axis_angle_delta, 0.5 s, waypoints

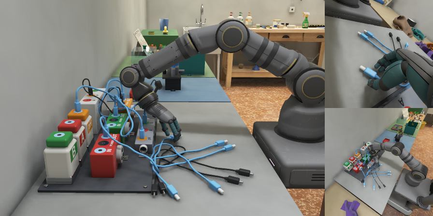R 451 -7 20, -25 -19 -95, -61 79 0, 29, tips 12 18 104, 18 60 105, 3 60 105. Base. Camera 476 863 415, 0 -94 -33, -100 0 0

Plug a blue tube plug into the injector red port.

position: 0.0 0.0 -0.4; rotation: -0.07 -0.16 -0.98 0.9; gripper: 3.0; thumb: 0.0 0.0 0.0; index: 0.0 0.0 0.0; middle: 0.0 0.0 0.0
